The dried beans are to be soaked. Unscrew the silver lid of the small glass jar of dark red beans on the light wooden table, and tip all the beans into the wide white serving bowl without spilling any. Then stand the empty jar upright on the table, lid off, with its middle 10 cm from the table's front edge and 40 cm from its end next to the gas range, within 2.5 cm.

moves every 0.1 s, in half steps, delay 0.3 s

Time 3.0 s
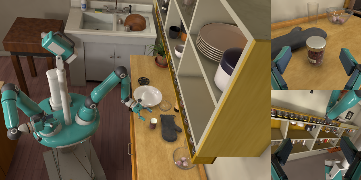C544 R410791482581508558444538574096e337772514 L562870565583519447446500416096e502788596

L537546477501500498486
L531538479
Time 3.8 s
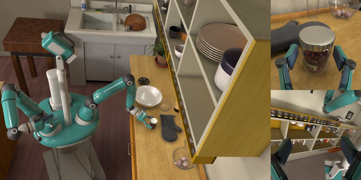C544 R410791482581508558444538574096e337772514 L574885557583519447446500416058e517803594

L499500502499500502490
L499500502499500502490
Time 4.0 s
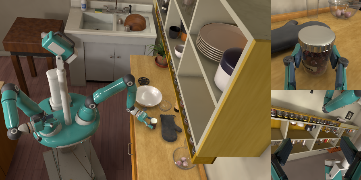C544 R410791482581508558444538574096e337772514 L574885557583518447446500416054e517803593

hold
hold
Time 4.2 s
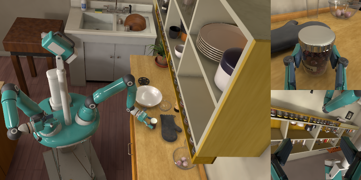C544 R410791482581508558444538574096e337772514 L574885557583518447446500416054e517803593

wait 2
R510504502502500505500 L500488500
R522514501505502513482 L498476499502502501500
R539530502507502523500 L489462491502508501500
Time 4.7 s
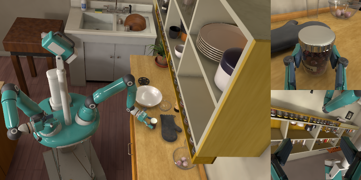C544 R410791482581508558444538574096e337772514 L574885557583518447446500416054e517803594

R554544503508504535500 L477454478502516501500
R572554502510506542500 L458458457503530499500
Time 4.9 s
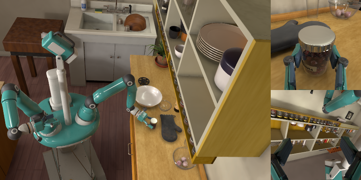C544 R411792482581509558444537574096e337772514 L574885557583519447446500416054e517802593

R583562501510510546500 L440468438506542501500
R585566501504512548500 L425480424508552501500
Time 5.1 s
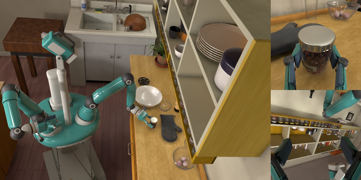C544 R415795482581514557441530575096e338772513 L573881557581520445444500417054e514799593

R585566501501514547500 L414486414511560501500
R587566502499516541500 L409490410515564496500
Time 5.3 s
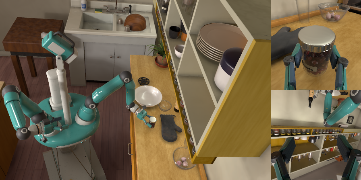C544 R426803483578528556439514578078e343772508 L567876550573521434433502426054e508792592

R588566500496518538500 L407492409517564492500
R586566500493518534500 L405490409518564489500
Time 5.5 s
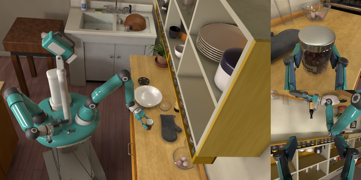C544 R433809483575538554440504580078e345772506 L561875544562523425423503437054e507791592

R586566500489518530500 L403490410519562487500
R588566500487520525500 L403490410519560482500
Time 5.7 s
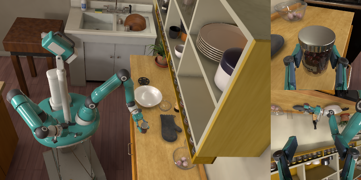C544 R443816483571549550444495583078e351772502 L551874534543527414410507457054e505789590

R588564500485520519500 L403490410520560476500
R588564500484518515500 L405490410520558472500
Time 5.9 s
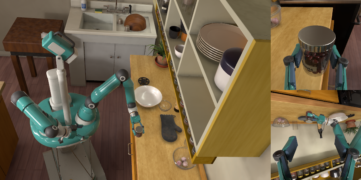C544 R452824483566560545451490586078e358773500 L541873523523532408403513480054e504787587

R586562500485518509500 L406490411516554470500
R577556500485516504500 L416490418513546471500
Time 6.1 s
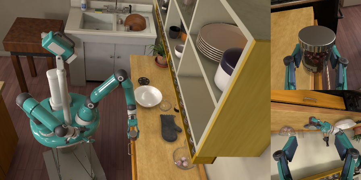C544 R462832483563568537458490590078e366773498 L530873513504539408402520504054e502785583

R564546500486514502500 L428492432511540472500
R544530500489510499500 L447492452507528479500
